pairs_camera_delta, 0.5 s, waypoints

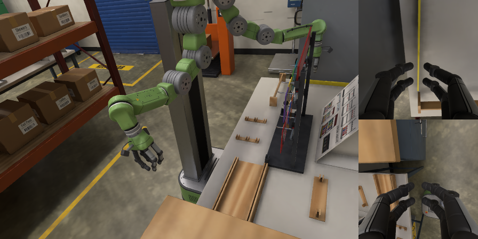R -98 170 957, 39 82 42, -80 7 60, 14, tips 18 -15 147, 18 15 147, -18 15 146, -18 -15 146. L 821 -312 1561, 16 81 56, -50 56 -66, 20, tips 19 18 147, 18 -18 147, -18 -18 146, -18 18 147. Base. Camera 863, -17 -81 -56

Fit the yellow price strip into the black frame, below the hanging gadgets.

R: position x=+0 y=+0 z=+0 rotation rx=+0.0 ry=+0.0 rz=+0.0 grip=+1 thumb thumb_x=+0 thumb_y=+0 thumb_z=-1 index index_x=+0 index_y=+1 index_z=+0 middle middle_x=+0 middle_y=-1 middle_z=+0 ring ring_x=+0 ring_y=+0 ring_z=+0 | L: position x=+12 y=+66 z=+43 rotation rx=-0.4 ry=-0.3 rz=-1.2 thumb thumb_x=+0 thumb_y=+0 thumb_z=+0 index index_x=+0 index_y=+0 index_z=+0 middle middle_x=+0 middle_y=+0 middle_z=+0 ring ring_x=+0 ring_y=+0 ring_z=+0 | base forward=+0 left=+0 turn_left=+0.0
